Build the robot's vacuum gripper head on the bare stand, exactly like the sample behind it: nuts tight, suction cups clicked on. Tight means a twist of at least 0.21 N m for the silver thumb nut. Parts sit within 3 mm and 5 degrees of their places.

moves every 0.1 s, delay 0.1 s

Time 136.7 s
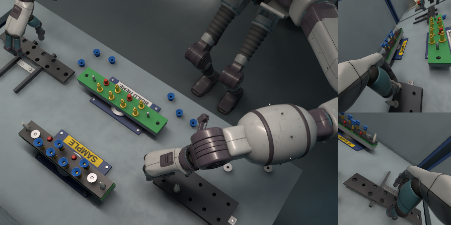C563 R380742443500600500441500419071t522512654i530604655m506604655e412728571 L496741329500600500600500509000t521458653i524431655m509446587e630695362

L473480536t502486496m500500496e484482500
L469484540m500500496e481485500
L468485542m500500496e477486500
L468485544m500499497
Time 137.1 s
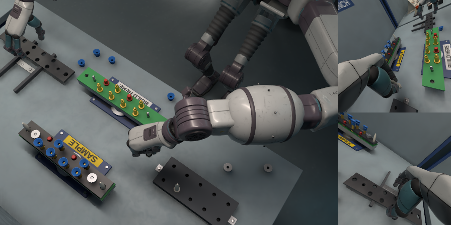C563 R380742443500600500441500419071t522512654i530604655m506604655e412728571 L485733344501600500600499509000t521458653i524431655m509446582e624688362

L468484543
L468484544500500501500e473485502
L468484543e471484503
L468484544e469484504
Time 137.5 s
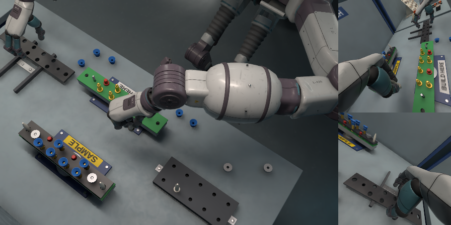C563 R380742443500600500441500419071t522512654i530604655m506604655e412728571 L472726363501600500600499509000t521458653i524431655m509445579e612683362

L468485544e467485505
L468486543e467483507
L468487544e465482509
L467490544
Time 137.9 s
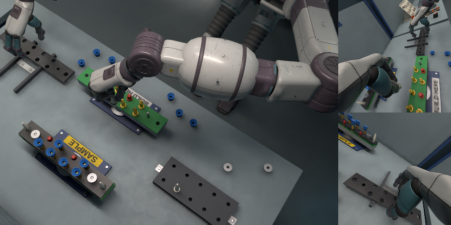C563 R380743443500600500441500419071t522512654i530604655m506604655e412727571 L458720381501600500600499509000t521458653i524431655m509445579e599675365

L467493545499499501500
L467498545e463488512
L467502545e460489514
L468506543e461493514
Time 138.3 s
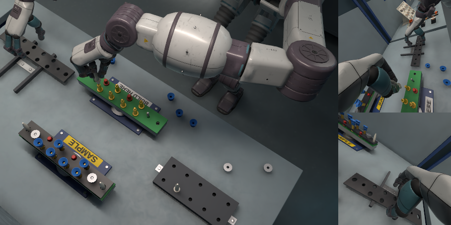C563 R380742443500600500441500419071t522512654i530604655m506604655e412728571 L445718400501600499600500509000t521458653i524431655m509445579e583670369

L471511539e464498513
L478520529e473503509
L486528520e483508504
L493526509
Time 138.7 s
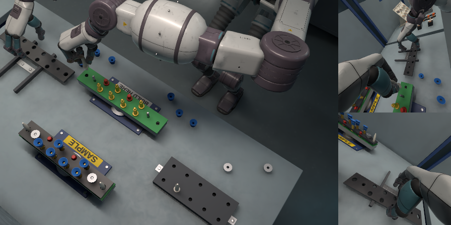C563 R380742444500600500441500419071t522512654i530604655m506604655e412728571 L434724414501600499600499510000t521458653i524431655m509445579e568668374

L498520503
L500509500
hold
hold
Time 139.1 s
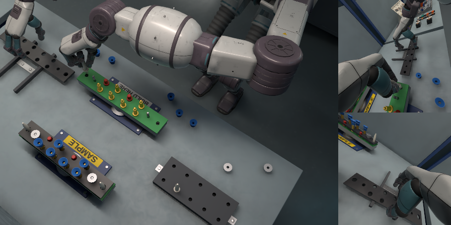C563 R380742443500600500441500419071t522512654i530604655m506604655e412728571 L433731416500600500600500509000t521458653i524431655m509445579e565672374

L500503499
L499506499t503485495m500499499
L499507499
L498506499
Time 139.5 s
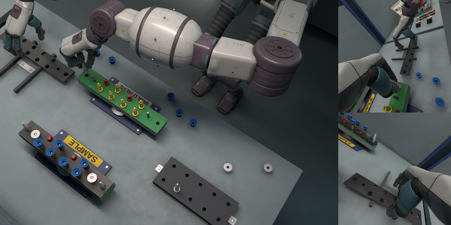C563 R380742443500600500441500419071t522512654i530604655m506604655e412728571 L432732416500600500600500509000t521457653i524431655m509444579e565673374

L497508498
L497510497
L498511498
L500509500
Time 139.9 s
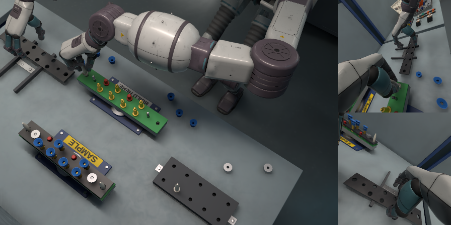C563 R380742443500600500441500419071t522512654i530604655m506604655e412728571 L431736415500600500600500509000t522457653i524430655m509444578e564675374

L501505501
hold
hold
L500504500e499498501
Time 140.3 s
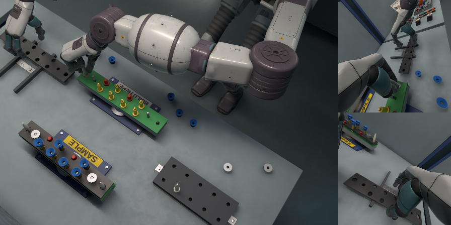C563 R380742443500600500441500419071t522512654i530604655m506604655e412728571 L432738415500600500600500509000t522457653i524430655m509444578e564676373

L500508500t502490497i502511496
L500507500500501500500t501496499i501504499
Lt501500500i500499500
Lt500501500
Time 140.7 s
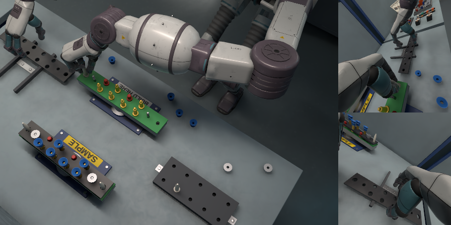C563 R380742444500600500441500419071t522512654i530604655m506604655e412728571 L432738415500600499600500509000t521458653i525430655m509444578e564676373

Li499499500
L500501500500499500500t500501500i500499500
Lt500503500i500497500
L500500500t500507500i499490500m500502503
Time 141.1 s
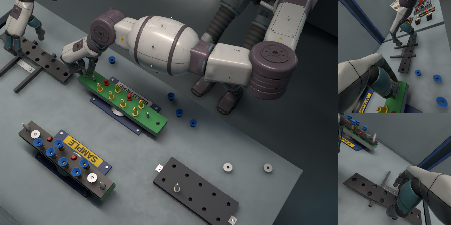C563 R380742443500600500441500419071t522512654i530604655m506604655e412728571 L432740415500600500600500509003t522459653i524429655m509444578e564676373

Lt500507500m500501504
Lt500504500m500501509
Lt500501500m500500505
L500496500t500499501m500503506
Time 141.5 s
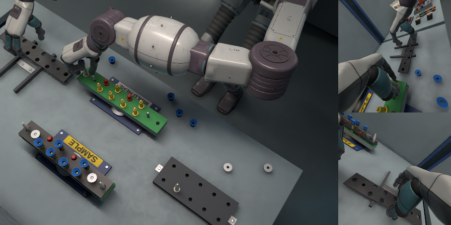C563 R380742443500600500441500419071t522512654i530604655m506604655e412728571 L432740415500600500600500509013t521466653i523419655m509445585e564676373

L500490500m500502505
L500480500t500499500
L500470500e502485504
L502464498m500499502e504482504
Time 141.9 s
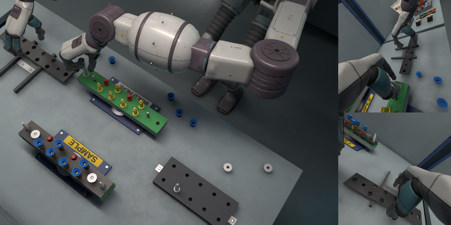C563 R380742443500600500441500419071t522512654i530604655m506604655e412728571 L431734415500600500600500509012t521465653i523419655m509447591e564675374

L505464495e507485502
L512473486e514491497
L521489474m499499501e526500490
L529500464e533506486
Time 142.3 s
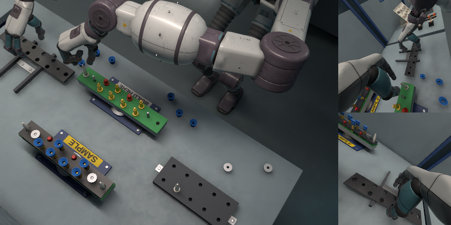C563 R380742444500600500441500419071t522512654i530604655m506604655e412728571 L435722411500600499600500509012t521465653i523419655m509447592e568669374

L533505459e540510484
L534504457e541511485
L535505458501500499500e540512487
L534505458e540511489
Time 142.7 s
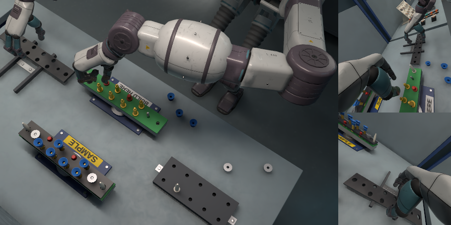C563 R380742443500600500441500419071t522512654i530604655m506604655e412728571 L448723394500600499600501509012t521465653i523419655m508446593e584672368

L534506457e538511491
L534505457e538513492
L535506457e535512494
L534504457e535510496
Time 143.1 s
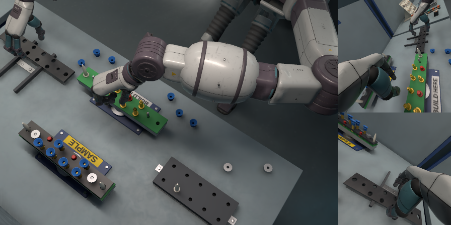C563 R380742443500600500441500419071t522512654i530604655m506604655e412728571 L463725376500600500600500509012t521465653i523419655m508446593e600677364

Re500498500 L534504458e534511497
L534505458e533511498
L534505457e530510499
L535507457500501499500e528514499
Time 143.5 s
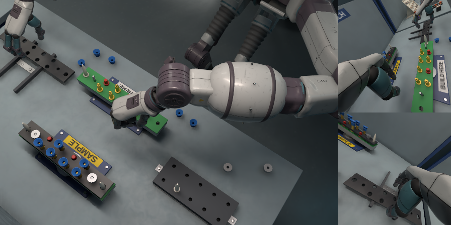C563 R380742443500600500441500419071t522512654i530604655m506604655e412727571 L477727358500600500600500510012t521465653i523419655m508446593e615682362

L534504457e526512500
L534506458e524511501
L534505458e523508502
L534504459e521508502
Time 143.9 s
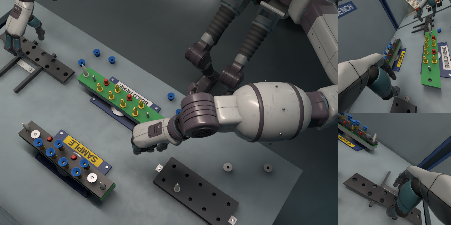C563 R380742443500600500441500419071t522512654i530604655m506604655e412727571 L491730341500600500600500509012t521465653i523419655m508446593e627687363

L533504460501500500500e518507502
L530507463
L525510468
L518514477
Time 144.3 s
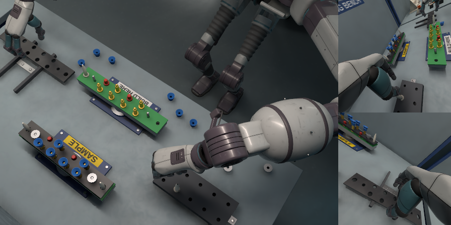C563 R380742443500600500441500419071t522512654i530604655m506604655e412727571 L505732324499600500600501509012t521465653i523419655m508446593e635691363

L509515488
L503512496
hold
L500501500
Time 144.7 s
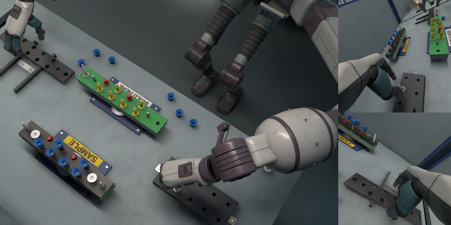C563 R380742443500600500441500419071t522512654i530604655m506604655e412727571 L508737320500600500600500509012t521465653i523419655m508446593e637694364

hold
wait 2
L500505500
L500511500e501501500
L500520499499500499500e501503500
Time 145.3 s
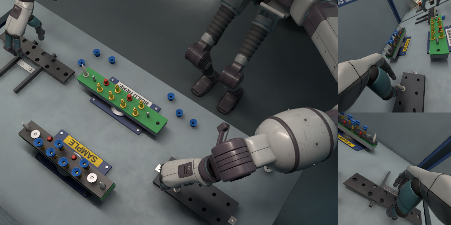C563 R380742443500600500441500419071t522512654i530604655m506604655e412727571 L508738319500600500600500509012t521465653i523419655m508446593e637695364

L500524499t500499500i500502500e502507500
L500522500500500500500t500496500i500506500e500508499
L500516500e502507500
L500507500t500496500i501506500e501503500
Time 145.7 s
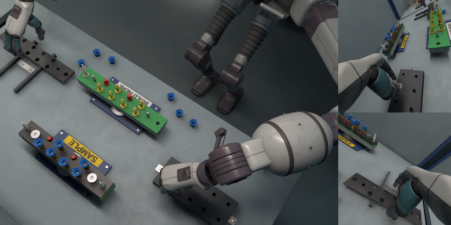C563 R380742443500600500441500419071t522512654i530604655m506604655e412728571 L508747319501600500600499509010t521464653i523421655m508446593e638697363

Lt500496500i501506500
Li501506500
L500500500500501500500t500496500i501506500
L500500500t500501500i500502499
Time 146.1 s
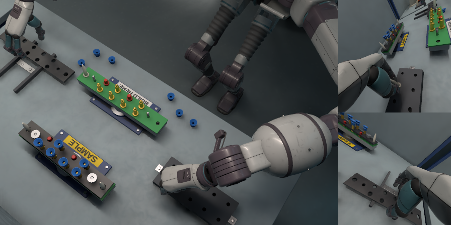C563 R380742443500600500441500419071t522512654i530604655m506604655e412728571 L508748319500600500600500509002t522459653i524428655m508446593e638698363

Lt500495498i501506497m500500499
L500499500t501489496i502512495m501500496
L500494500t501484495i502514495
L499487502m500500496
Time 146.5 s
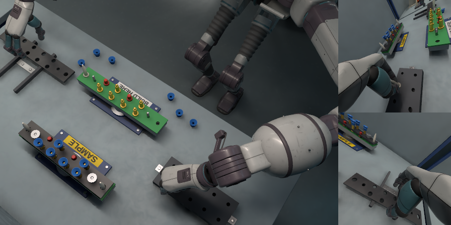C563 R380742443500600500441500419071t522512654i530604655m506604655e412728571 L508748319500600500600500508000t521458653i525430654m508446591e638698363

L497477509t502486496m500500496
L495471519m500500496e502486502
L491474531m500500496e502485502
L489481540500499500500e503489502
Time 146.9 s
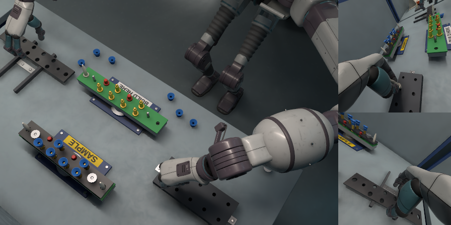C563 R380742443500600500441500419071t522512654i530604655m506604655e412728571 L507740323500600500600500508000t520457652i524430654m509446586e638695364

L487486546t503487496m500500496e501491501
L486486548e499490501
L486487549e497489501
L486487549m500499497e493490500
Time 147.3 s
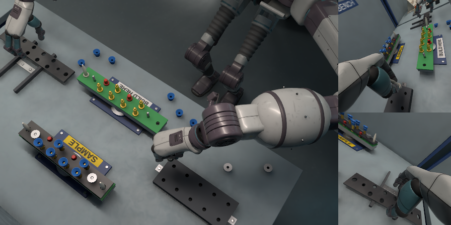C563 R380742443500600500441500419071t522512654i530604655m506604655e412728571 L502733341500600499600500509000t521457652i524430654m509446582e638690364

L486489548e492489500
L487493546
L489500539500500500500
L491507531
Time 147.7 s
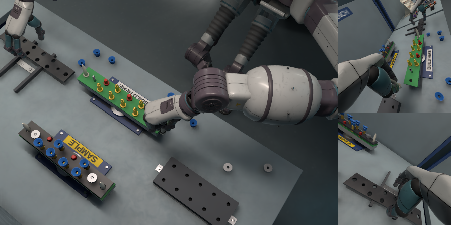C563 R380742443500600500441500419071t522512654i530604655m506604655e412727571 L496728361500600499600500509000t521457652i524430654m509445579e636686364

L494512518
L497513508
L500509502
hold
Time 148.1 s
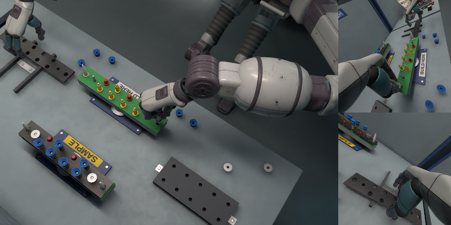C563 R380742443500600500441500419071t522512654i530604655m506604655e412727571 L494732370501600499600499509000t521457652i524430654m509445579e633686364

hold
Lt504487496
hold
hold
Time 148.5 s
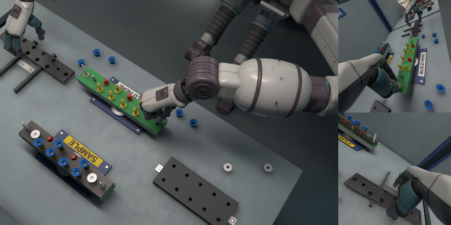C563 R380742443500600500441500419071t522512654i530604655m506604655e412727571 L494733371500600500600500509000t521457652i524430654m509445579e633687364

R500505500 L500494500500499500500e502495501
R499512500 L500488500500498500500e501490502
R499521500e502504505 L499486501500494501500
R499525500 L499490501500489501500
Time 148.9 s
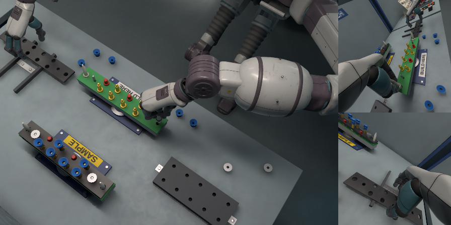C563 R380745443500600500441500419071t522512654i530604655m506604655e412729571 L494731370500600500599500510000t521457652i524430655m509445579e633685364

R500522500 L500495501500485500500
R500517501t500501500i500499500m500498500 L500499500499483500500
R500508500t500504500i500495500m500495500 L499499500499484500500
Rt500508500i500492500m500491500 L499501501499486501500
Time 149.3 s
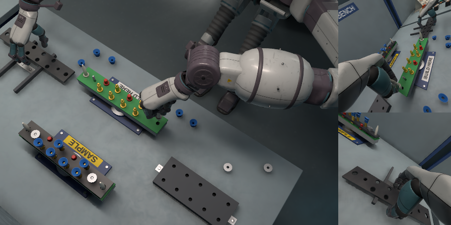C563 R380753443500600500441500419071t522512654i530603655m506603655e413730573 L494728371500600500596500529000t521457652i524430655m509445579e633681365

Rt500511500i500490500m500489500 L500506501500491500500
Rt500510500i500495500m500495500 L500510501500496500500
Rt500503500i500495500m500499500 L500508500
Rt500501499i500498499m500498499
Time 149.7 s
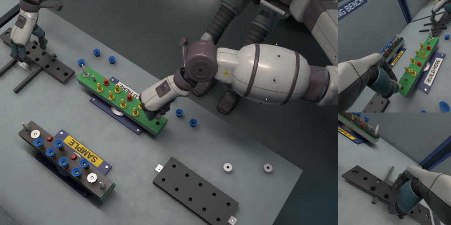C563 R380754443500600500441500419053t522521654i530595655m506594655e413730573 L494730371500600500591500542000t521457652i524430655m509445579e632681365

Rt500507499i500494499m500496499 L500500500499500500500
Rt501514498i500491499m500494499
R500500500500499500500t501515498i500491499
Rt501516498i500490499m500493499
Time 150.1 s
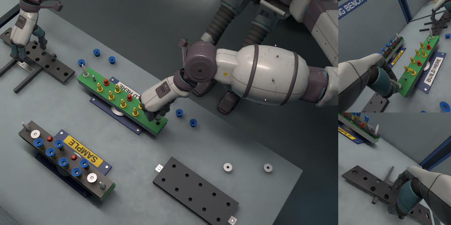C563 R380754443500600500441500419052t522521653i530593654m505594655e413730573 L494731371500600499590501543000t521457652i524430655m509445579e632681365

Ri500489498
hold
L500501499
L500504499
L499507497
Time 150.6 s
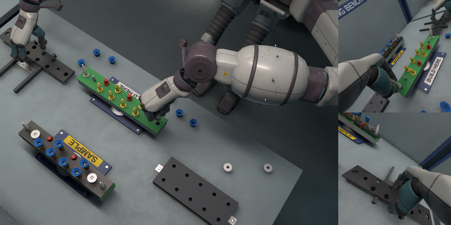C563 R379754443500600500442500419051t522521653i530592655m505593655e413730573 L494732371500600499590501543000t521457652i524430655m509445579e632681365

L498510496
L499510497
L500509500
Rt500515498i500491499
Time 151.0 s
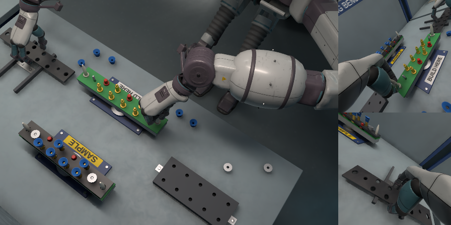C563 R379754443500600500442500419051t522521653i530592655m505593655e413730573 L493735370500600499590500543000t521457652i524430655m509445579e631683364

hold
hold
Rt500514498 L500505500
L500509500t503490497i502510497
Rt500513498 L500508500t501497499i500503499
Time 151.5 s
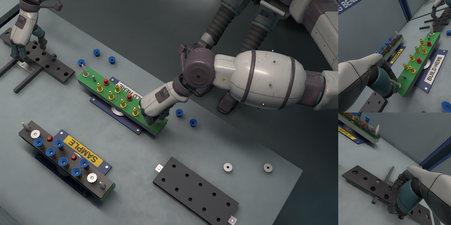C563 R380754443500600500442500419051t522521653i530593655m505593655e413730573 L493737370500600499590501543000t521457652i524430655m509445579e632684364

L500503500t500501500i500499500
hold
Lt500501500i500499500
Lt500501500i500499500
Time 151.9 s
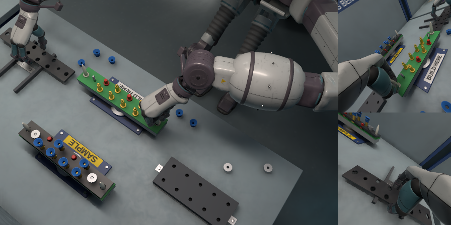C563 R380754443500600500442500419051t522521653i530592655m505593655e413731573 L493739370500600499590501543002t521459652i524429655m509445579e632685364

Lt500503500i499497500
Lt500507500i499491499m500501503
Li499491500m500500505
Lt500504500i499494500m500503507
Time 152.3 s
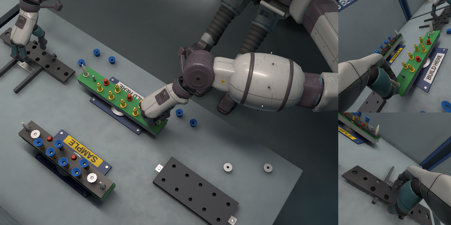C563 R380754443500600500442500419051t522521653i530592655m505592655e413730573 L493739370500600499590500543006t521462652i524425655m509445579e632685364

R500499500 L500499500t500500501m500500508
R500493500 L500494500e500495501
R502484499 L500486500m500499505e500490502
R506469497 L501475501e499487503
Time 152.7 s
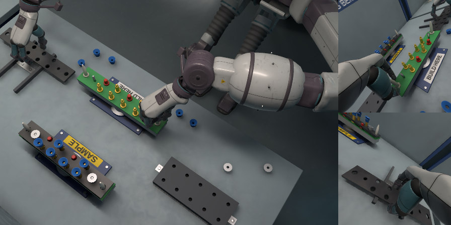C563 R380754443500600500442500419051t522521653i530592655m505592655e413730573 L493738370500600499590500543012t521465653i523419655m509446588e632684364

R511455493i500492498 L502467500m500500503e500487503
R516447490m501495498 L506465497e505487504
R520446487 L512470493501499500500t500502500i500498500m500500502
R527453483t501515498i500492499 L524487487501498500500t500505500i499495500
